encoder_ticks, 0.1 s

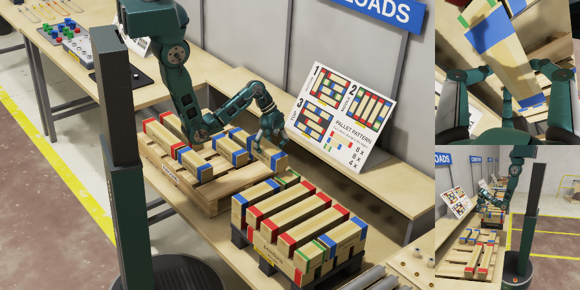R joints -6 8 114 -29 -93 -139, 450 -12 305, 0 1 -100, -72 70 1, 62, tips 0 -34 151, 44 25 153, -29 17 151. Torso joints 767. Base. Camera -315 -1627 1520, 27 78 -56, 95 -33 -1
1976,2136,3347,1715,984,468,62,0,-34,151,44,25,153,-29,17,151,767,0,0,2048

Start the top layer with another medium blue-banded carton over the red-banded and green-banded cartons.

2073,2186,3295,1760,1027,396,47,0,-23,148,14,8,144,-13,9,145,767,0,0,2048
